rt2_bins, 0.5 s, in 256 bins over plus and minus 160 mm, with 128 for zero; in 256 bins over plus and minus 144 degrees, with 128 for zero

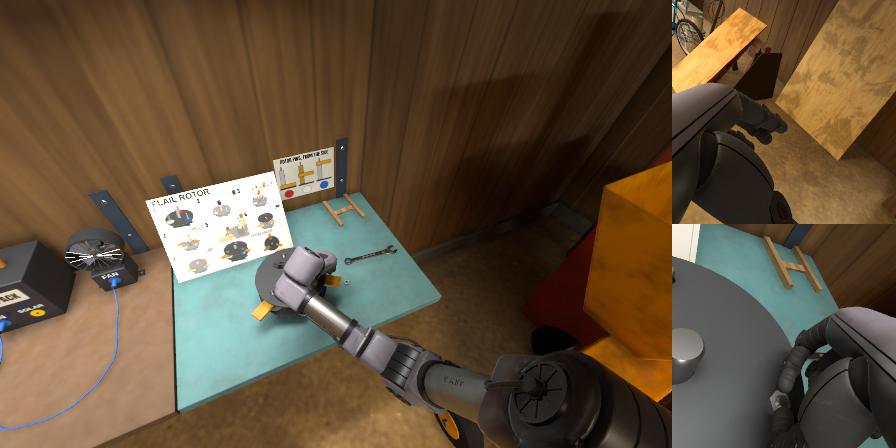R 515 -466 125, 0 2 -100, 23 -97 -1, 5, tips 15 32 108, 22 58 109, 5 45 64, -12 43 57, -28 40 52. L 538 460 522, 71 41 -57, 50 -87 0, 96, tips 15 12 123, 26 -105 124, 5 -106 125, -16 -106 122, -40 -102 103. Base. Head -58 45. Camera 203 -69 854, 37 -60 -71, -85 -53 0

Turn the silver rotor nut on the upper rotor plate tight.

0 127 129 128 128 128 106 238 127 120 131 129 135 131 128 128 128 128 128 128 128 128 128 128 128 128 128 128 128 0 128 128 128 128 128 128 128 128 128 128 128 128 128 128 128 128 128 128 128 128
